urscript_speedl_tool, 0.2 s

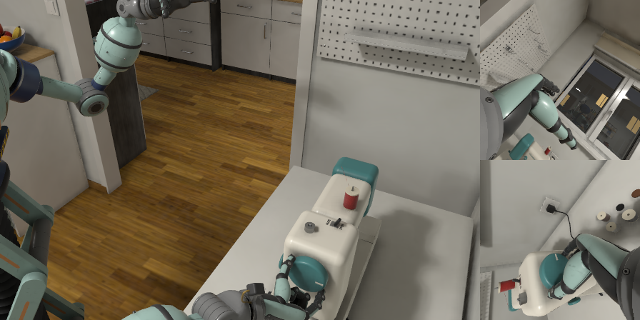R 129 656 544, 48 1 88, 66 66 -36, 50, tips 13 3 125, 15 92 125, 7 45 63, -10 42 56. L -124 250 1010, 42 2 -91, -84 38 -38, 96, tips 15 12 123, 21 -106 124, 4 -106 125, -13 -107 122. Camera 881, 0 57 82, 100 0 0

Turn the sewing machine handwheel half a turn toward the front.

speedl(in_tool([-0.007, -0.001, 0.003, -0.01, -0.03, -1.15]), a=5) # right
rq_move(163) # right
set_thumb([0.009, -0.003, -0.001]) # right
set_index([0.000, 0.000, 0.000]) # right
set_middle([0.000, 0.000, 0.000]) # right
set_ring([0.000, 0.009, -0.006]) # right
speedl(in_tool([0.000, 0.000, 0.000, 0.00, 0.00, 0.00]), a=5) # left
rq_move(0) # left
set_thumb([0.000, 0.000, 0.000]) # left
set_index([0.000, 0.000, 0.000]) # left
set_middle([0.000, 0.000, 0.000]) # left
set_ring([0.000, 0.000, 0.000]) # left
